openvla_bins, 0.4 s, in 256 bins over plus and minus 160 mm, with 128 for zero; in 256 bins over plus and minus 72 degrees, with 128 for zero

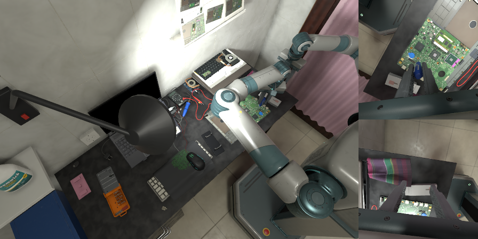R 596 -246 1211, 5 47 88, 64 66 -39, 61. L 471 -101 1173, 4 47 88, -99 -11 11, 20. Base. Camera 1131, -5 -47 -88

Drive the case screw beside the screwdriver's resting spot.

128 128 128 128 128 128 121 127 128 128 130 147 162 0 128 128 128
